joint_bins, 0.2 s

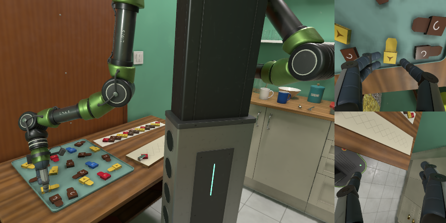R joints -8 -56 141 19 -85 30, 202 -178 244, 56 0 -83, 72 -49 49, 126, tips 0 -75 146, 12 74 147, -12 74 147. L joints 73 -1 75 -32 -97 -52, 117 529 34, 0 0 -100, -95 -31 0, 41, tips 0 30 146, 12 -29 146, -12 -29 146. Torso joints 827. Base. Camera -675 320 570, 90 -30 -31, -30 -95 5

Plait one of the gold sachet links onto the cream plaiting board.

128 128 128 128 128 128 255 128 128 128 128 128 128 128 128 128 128 129 125 128 130 129 84 128 128 128 128 128 128 128 128 128 128 128 128 128
